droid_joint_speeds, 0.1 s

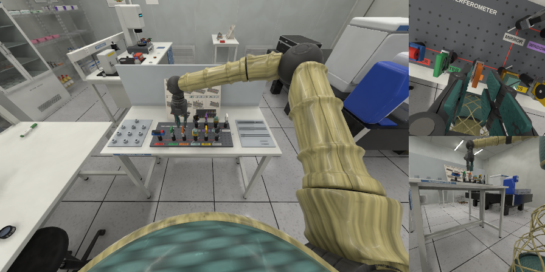R joints 110 18 64 92 -70 -71 72, 767 50 1018, 0 0 -100, -11 -99 0, 25. Torso joints 687. Base. Camera 131 -10 1538, 70 -8 -71, -12 -99 0

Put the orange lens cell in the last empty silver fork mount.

[0.22, 0.07, 0.15, 0.08, 0.16, -0.21, 0.02, 0.43, -0.005, 0.000, 0.000, 0.00]
